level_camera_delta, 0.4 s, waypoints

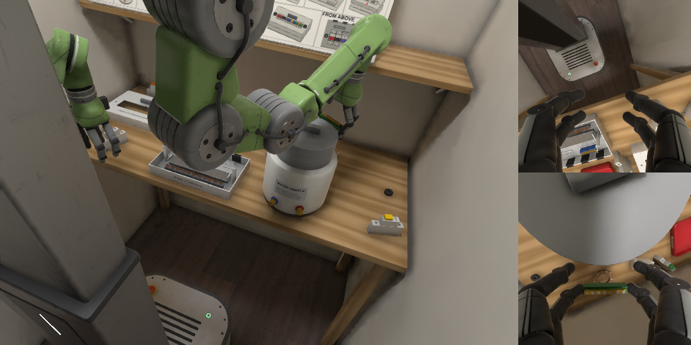R 232 452 710, -9 98 16, -77 -17 62, 84, tips 19 -50 147, 18 50 147, -18 41 147, -18 -40 147. L -374 524 620, 0 100 0, -73 0 68, 57, tips 18 37 146, 18 -36 147, -18 -37 147, -18 37 146. Base. Camera 1442, 6 68 73, 100 -8 0

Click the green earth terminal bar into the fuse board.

R394499546497442486501t500500500i500500500m500482498r500519497 L500500500500500500501t500500500i500500500m500500500r500500500 B500500500
